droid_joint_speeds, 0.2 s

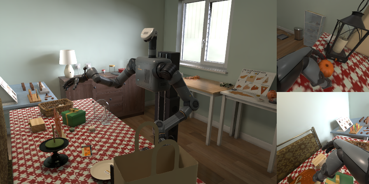R joints 11 46 -15 122 6 -68 116, 633 -286 308, 69 43 -58, 53 -85 0, 84, tips 17 -4 124, 28 96 125, 6 97 124, -17 97 121. L joints -34 22 -2 107 -37 -64 162, 342 531 22, 69 32 -64, 51 -86 12, 48, tips 17 -3 124, 27 -90 125, 6 -44 75, -13 -40 67. Torso joints 666. Base. Camera 993 1343 715, -50 -82 -27, -85 52 1

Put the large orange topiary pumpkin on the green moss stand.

[0.00, 0.00, 0.00, 0.01, 0.00, 0.00, 0.00, 0.13, 0.000, 0.000, 0.000, 0.000, 0.000, 0.000, 0.000, 0.000, 0.000, 0.000, 0.000, 0.000, 0.00, 0.00, 0.00, 0.00, 0.00, 0.00, 0.00, 0.57, 0.001, -0.019, 0.000, -0.005, 0.026, 0.000, 0.000, 0.000, 0.000, 0.000, 0.000, 0.000, 0.000, 0.000, 0.000, 0.00]
